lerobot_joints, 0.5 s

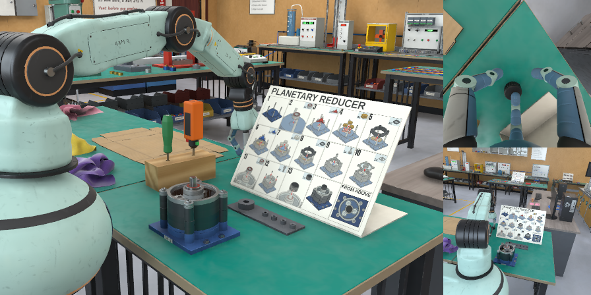R joints -15 72 44 -5 50 93, 707 187 41, 19 1 -98, 26 -97 4, 55, tips 0 -36 147, 31 18 147, -31 14 146. Torso joints 319. Base. Camera -274 -807 452, 63 73 -27, 75 -66 0
{"j1.pos": -15.4, "j2.pos": 71.5, "j3.pos": 44.0, "j4.pos": -4.6, "j5.pos": 49.7, "j6.pos": 92.7, "grip.pos": 38, "thumb_x.pos": 0.0, "thumb_y.pos": -35.8, "thumb_z.pos": 146.7, "index_x.pos": 31.2, "index_y.pos": 18.2, "index_z.pos": 146.5, "middle_x.pos": -30.9, "middle_y.pos": 14.2, "middle_z.pos": 146.3, "t1.pos": 319.2, "forward.pos": 0.0, "left.pos": 0.0, "turn_left.pos": 0.0}

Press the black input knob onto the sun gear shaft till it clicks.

{"j1.pos": -15.4, "j2.pos": 72.7, "j3.pos": 40.7, "j4.pos": 0.3, "j5.pos": 60.2, "j6.pos": 88.3, "grip.pos": 43, "thumb_x.pos": 0.0, "thumb_y.pos": -36.0, "thumb_z.pos": 146.8, "index_x.pos": 31.4, "index_y.pos": 18.4, "index_z.pos": 146.6, "middle_x.pos": -39.2, "middle_y.pos": 18.8, "middle_z.pos": 148.3, "t1.pos": 319.0, "forward.pos": -0.2, "left.pos": 0.2, "turn_left.pos": 0.0}
